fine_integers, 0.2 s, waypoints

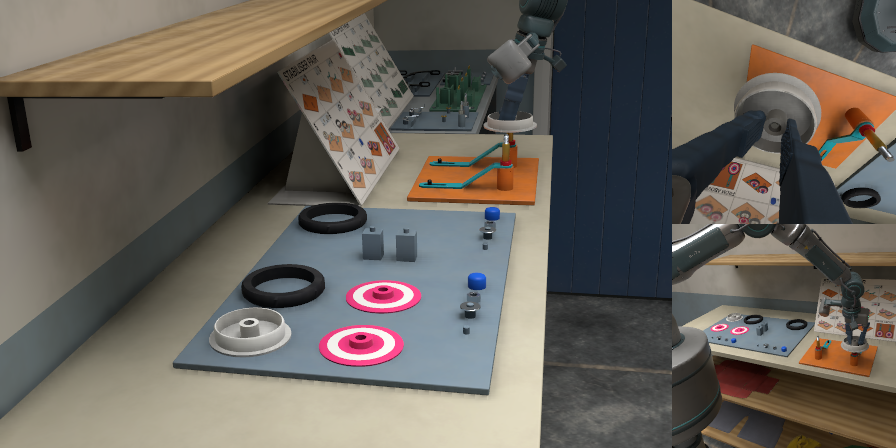R 258 -669 120, 25 -9 -96, 34 94 1, 24. Base. Camera 818 1022 536, -10 -93 -34, -99 13 -5
25844,-66945,12034,4972,28340,-595,2445,0,0,0

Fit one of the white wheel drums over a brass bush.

25720,-67058,10806,5031,28300,-654,0,12,20,1
